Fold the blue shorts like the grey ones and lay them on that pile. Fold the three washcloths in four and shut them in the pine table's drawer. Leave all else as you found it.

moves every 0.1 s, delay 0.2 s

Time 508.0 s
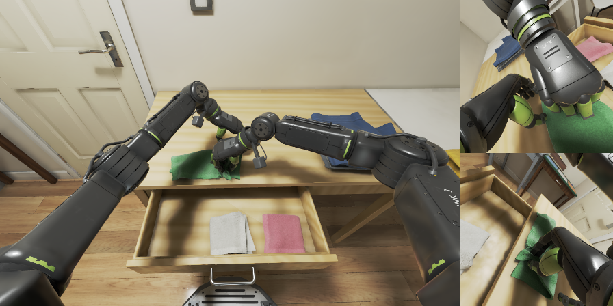C549 R494632347496600507400496502012t516529625i521554625m504557625r487551622l473552610e583573307 L499626369503600493400503502048t515485624i521421625m504422625r488421622l473419610e440583310 E500549

R506499499t500502500i500498500m500498500r500499499l500499500
R506499499t500503499i500498499r500498499l500498500
R505498500500500499500i500498499m500497499r500498500
R504498500
hold
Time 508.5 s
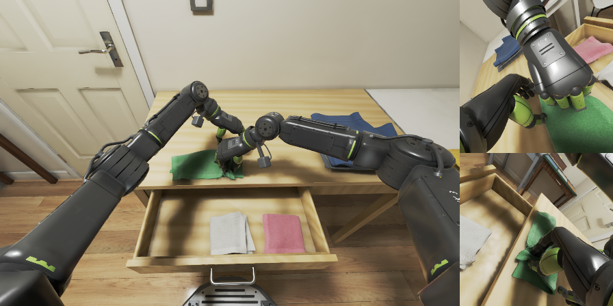C549 R497631348497600507400496502010t516530624i521553625m504556626r487549622l472550610e585573306 L499626369503600493400503502048t515485624i521421625m504422625r488421622l473419610e440583310 E500549

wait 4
Rt499502500i501502501m500501500r500503500l499503500
Rt499496500i501511501m500509500r500511501l498512501
Rt499491500i500518500m500516500r499522502l499520501
R500499499t500489500i500519500r500523501l500520500
R500500499501500500500i500513499m500511500r501514499
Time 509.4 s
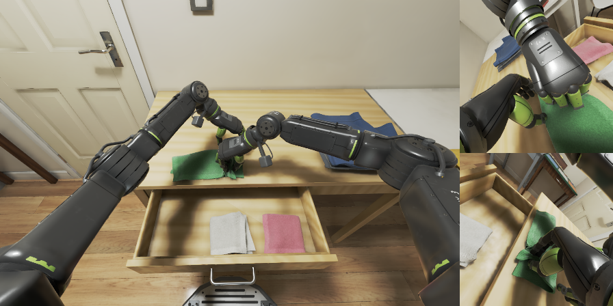C549 R498631348497600507400497502018t515528624i521559626m504561625r487555623l471558610e585573306 L499626369503600493400503502048t515485624i521421625m504422625r488421622l473419610e440583310 E500549

Rr501507498l501508499
R500499498t500499500l501505499
hold
R500499499500500501500r500501500
hold
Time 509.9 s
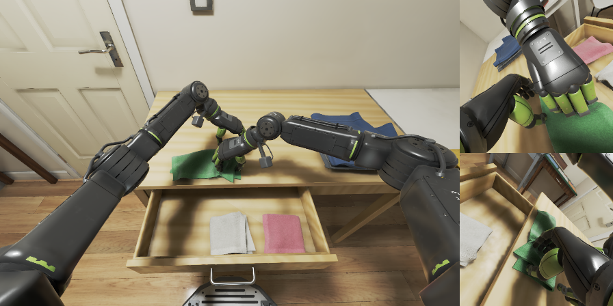C549 R498632348497600507400497502042t515518624i521575625m504575625r488575622l472576610e585573306 L499626369503600493400503502048t515485624i521421625m504422625r488421622l473419610e440583310 E500549

hold
hold
L499501498
L499503498
R500500499 L499504497500501499500
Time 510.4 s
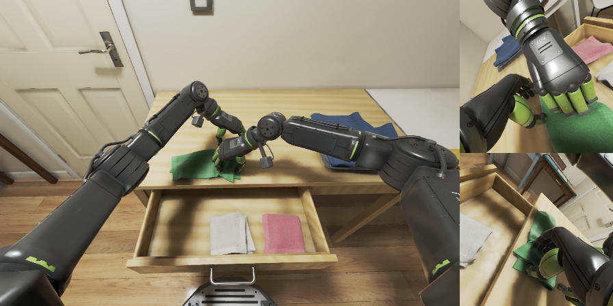C549 R498632348496600507400496502042t515518624i521575625m504575625r487576622l472578609e586573305 L499626369503600493400503502048t515485624i521421625m504422625r488421622l473419610e440583310 E500549

L499505496
L499507496
R500500499 L499507497
L499505497
L499504497
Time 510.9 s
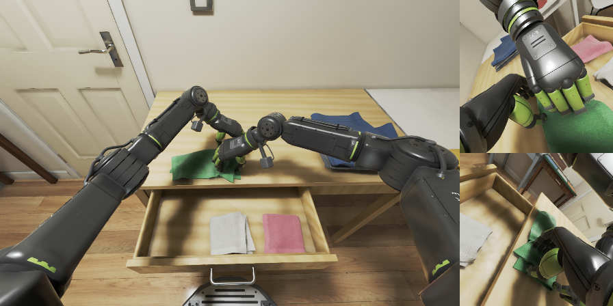C549 R498632348496600507400496502042t515518624i521575625m504575625r487576622l472578609e586573305 L499630368504600493400504503048t515485624i521421625m504422625r488421622l473419610e440585309 E500549

L499504497
L499503497
hold
hold
hold
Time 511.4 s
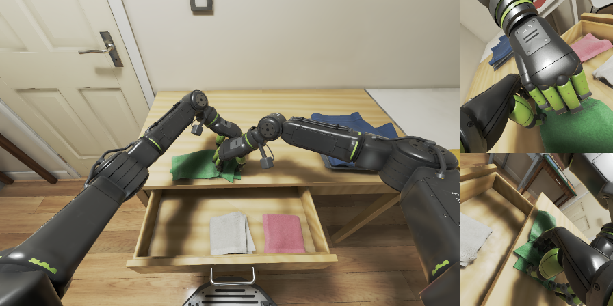C549 R498632348496600507400496502042t515518624i521575625m504575625r487576622l472578609e586573305 L499632367504600493400504503048t515485624i521421625m504422625r488421622l473419610e439586308 E500549

R500500499 L500500499
R500502499 L500501498
R500503499500501499500 L500502498t501500500
R499504499 L499503498
R499504499
Rm501500500
R500504500i499501501 L500503499
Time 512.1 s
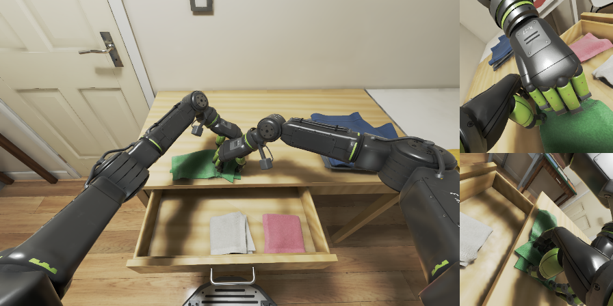C549 R498633348497600507400496503042t515518624i521575625m504575625r487576622l472578609e585574305 L499633367504600493400504503048t514485624i521421625m504422625r488421622l473419610e439587308 E500549

hold
Rm500501500 L499503499t502500501
Rt500501500
hold
Lt502500500
hold
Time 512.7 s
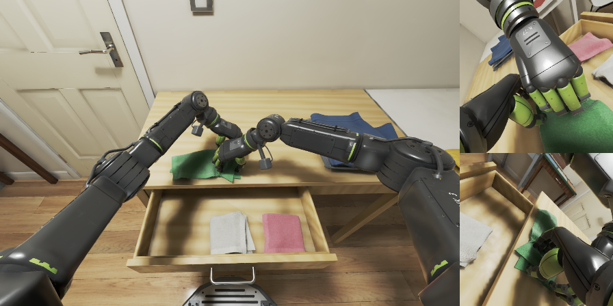C549 R498633349496600507400496503042t515518624i521575626m504575625r487576622l472578609e585574306 L499633368503600493400503503048t515485625i521422625m504422625r488421622l473419610e440586309 E500549

Rt500506500i500495500m500496501r500495500l500495500 Lt501495500i500505500m500505500r500505500l500503500
L500504498
R500504499i500494500m500495500r500495500l500495500 Lt500495500i500505500m500505500r500505500l500503500
Rt500505500i500494500m500494500r500495500l500495500 Lt500495500i500505500m500505500r500505500l500503500
Rt500505500i500494500m500494500r500495500l500495500 Li500505500m500505500r500505500l500503500
Rt500505500i500493500m500494500r500494500l500495500 Lt501495500i500505500m500505500r500505500l500504500
Rt500505500i500493500m500494500r500494500l500495500 L500503499t501494500i500505500m500505500r500505500l500504500
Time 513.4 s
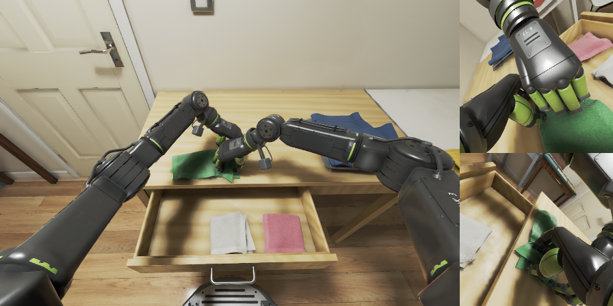C549 R498633349496600507400496503031t515524625i521570626m504569626r488568622l472570609e585574306 L499633368503600493400503503039t514482625i521428625m504429625r488429622l473423610e440586309 E500549

Rt500505499i500492499m500494499r500494500l500495500 Lt501493500i500505500m500505500r500505500l500504500
Rt500505499i500492499m500493499r500494500l500495500 Li500506500m500505500r500505500l500504500
Rt500505500i500492500m500494500r500494500l500495500 L500504498t500493499i500506500m500505500r500505500l500505500
Ri500494500m500495500r500494500l500495500 Lt500492499i500506500m500505500r500505500l500505500
Rt500504500i500499499m500494499r500494500l500495500 Li500506500m500505500r500505500l500505500
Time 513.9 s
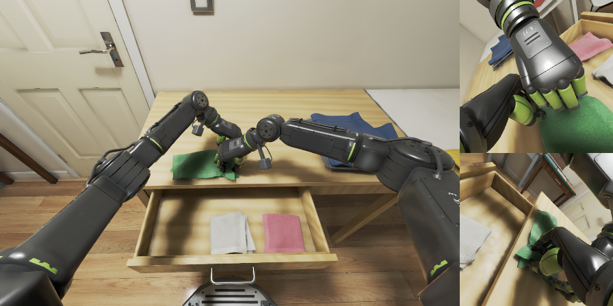C549 R498633349496600508400496503017t515530624i521562626m504562625r487560622l472563609e585574306 L499633368503600493400503503029t515479625i521434626m504436625r488436622l472429610e440586309 E500549

Rt500505500m500494499r500494500l500495500 Lt501494500i500507500m500505500r500505500l500506500
Rt500506500m500494500r500494499l500495500 Lt500494500i500507499m500505500r500505500l500506500
Rt500507499m500499499r500494499l500495500 Lt500494500i500508499m500505500r500505500l500506500
Rt500508499i500501500l500495500 Lt500497500i500507500m500505500r500505500l500506500
Rt502516495i500495499m501494498r500502500l500500499 Li500507499m500506500r500505500l500506500
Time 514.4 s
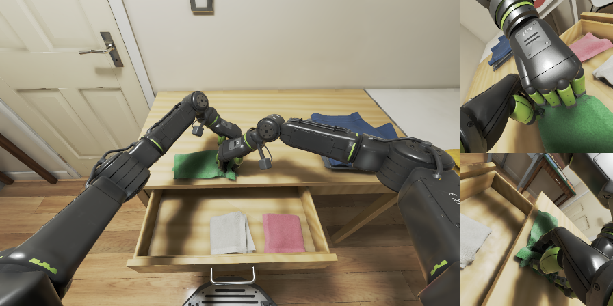C549 R498633349496600508400496503009t515533625i521559625m504556626r487551622l472555609e585574306 L499633368504600493400504503016t515474625i521442626m504444625r488444622l472438610e440586309 E500549

Rt504528488i500487495m501490496l500502500 Li499508498m500506500r500505500l500506500
Rt506536480i499482492m501486494 L499504499t500494499i499505499m500501500r500505500l501507500
Rt505535481 Lt502479495i499511496m500503498
Rt505534482i499483493 Lt504466488i498518492m501507495
Lt505459481i497522489m501510494
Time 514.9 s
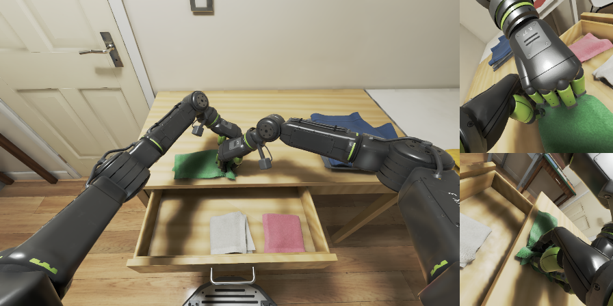C549 R498633349496600508400496503004t515539624i521558624m504557626r487552622l472554609e585574306 L499633368504600493400504503010t514474625i521448626m504451626r488452622l472448610e440586309 E500549

Rl500499500 Lt505460481m501510495
R501505499r500499499 L500504499t505461482
hold
hold
R500505499 L501504499t505462482i496522489m498510495
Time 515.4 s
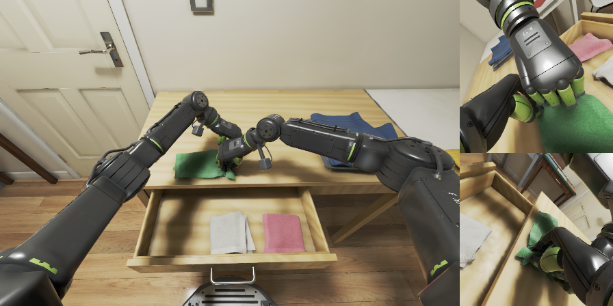C549 R498633349496600508400496503003t514539624i519558624m504557626r487552622l472553609e585574306 L499633368504600493400504503001t515467624i522450625m506452625r488453622l473451610e440586309 E500549

hold
R500504498
R499504498 L500504499t505461482m500511495
hold
L501503498
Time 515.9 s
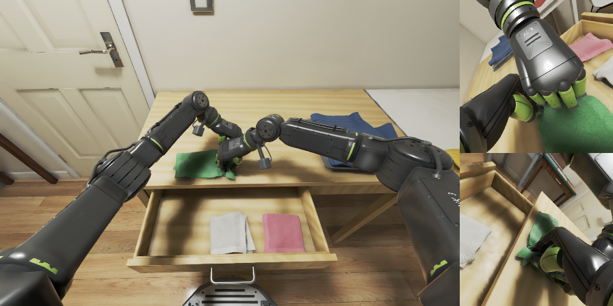C549 R497633349496600508400496503003t514539624i519558624m504557626r487552621l472553609e585574306 L499633368504600493400504503001t515467624i522450625m505452625r488454622l473451610e440586309 E500549

R499504499 L501504498t505461481
hold
R498504498 L500504499
L501504499
hold
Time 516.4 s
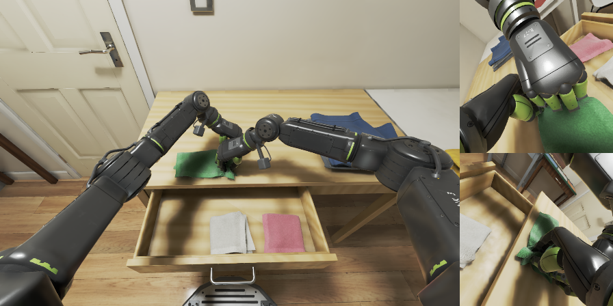C549 R497633349497600508400496503003t514539624i519558624m504557626r487552621l472553609e584574306 L500633368504600493400504503000t515467625i522450626m503453625r488454622l473451610e441586309 E500549

R498504498
L501504498
hold
hold
hold
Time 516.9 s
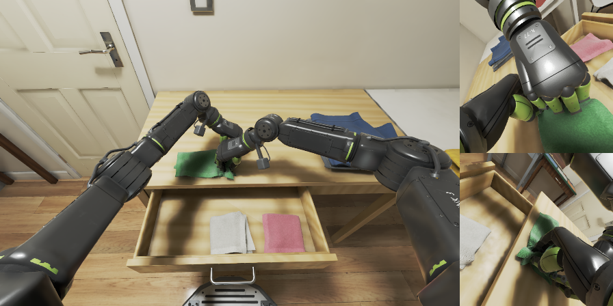C549 R497633349497600508400496503003t514539624i519558624m504557626r487551621l472553609e584574306 L500633368504600493400504503000t515467625i522450626m503453625r488454622l473451610e441586309 E500549

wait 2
R497494498 L498494499
R495483498 L495483499
R492474499 L492474499t505461481
R491470499 L491469498
R490468498 L490468498
R490469498 L490469499
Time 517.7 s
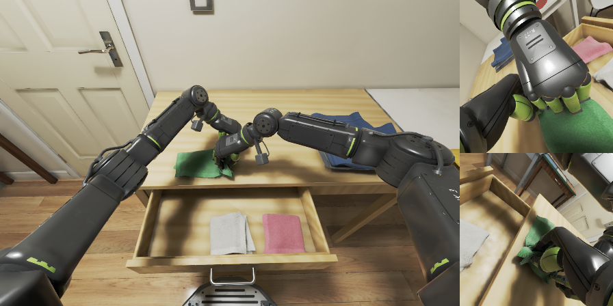C549 R495627348497600507400497503003t514539624i519558624m504557626r487551621l472553609e584571306 L499627367504600493400504503000t515466625i522450626m503453626r488454622l473451610e438585309 E500549

R489470499500499500500e492484506 L489470499499500499500
R488471499e491483506 L488470499
R487470499500500499500 L487471498500499499500
R487470498500500498500 L486470498
R486470496 L486470497500500499500
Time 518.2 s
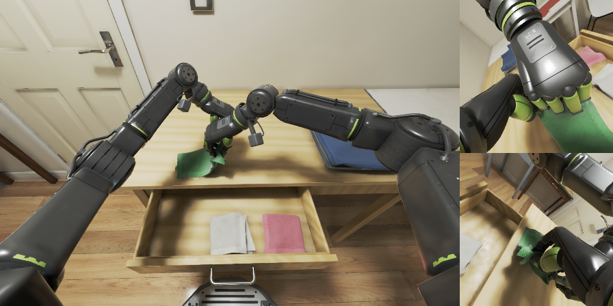C549 R489611348497600507400497502003t514539624i519558624m504557626r487551621l472553609e580563310 L493610367505600492400505503000t515466625i522450626m503453626r488454622l473451610e433580310 E500549

R486471496500499499500 L486471496500500499500
R488472496500499499500 L487472496500499499500
R489473495500499499500 L488473495500499499500
R490473492500499498500e487480503 L489473493500500498500
R490473488500499497500 L489473489500499497500e487492500
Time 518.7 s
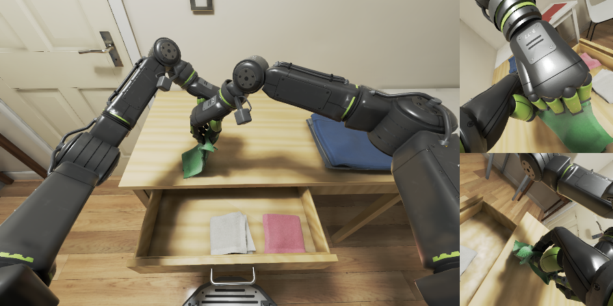C549 R482594347500600507400499501003t514539624i519558624m504557626r487551621l472553609e573553313 L485594366507600493400507501000t515466625i522450626m503453626r488454622l473451610e426574311 E500549

R491473483500500497500 L490473483500499497500
R491474478500499497500 L491473478500499497500
R494481474500499497500 L493480474499499497500
R497487473500499496500 L496487473499500496500
R500494472500499496500 L500494471500500496500
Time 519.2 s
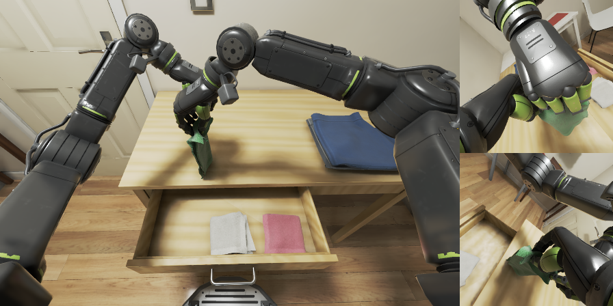C549 R477581340504600507400504500003t514539624i519558624m504556626r487551621l472553609e569543313 L480581359512599494401512500000t515466625i522450626m503453626r488454622l473451610e419572309 E500549

R503499469500499497500 L502499470500499496500
R506502467500500496500 L505502467500499496500
R507503466500500496500 L507503466500500496500
R508505466500499496500e505492497 L507505467500500496500
R509507468499499496500 L508506469499500496500
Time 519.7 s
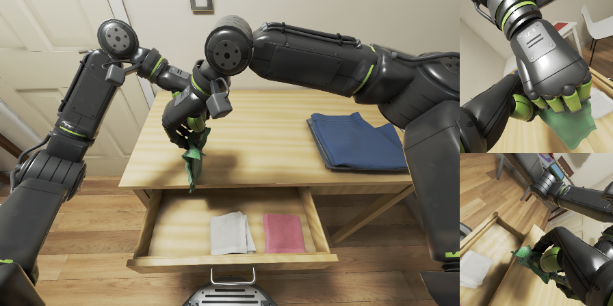C549 R477579324511599508401511499003t514539624i519557624m504556626r487551621l472553609e570538312 L480578343519598494402519498000t515466624i522450626m503452626r488454622l473451610e411580303 E500549

R508507474500499496500 L507507474499500497500
R508509479500499497500 L507509479500499497500
R508514482500499497500 L507513482500499496500
R508519484500500497500 L507518484500500496500
R507524485500500496500 L507524486500500497500
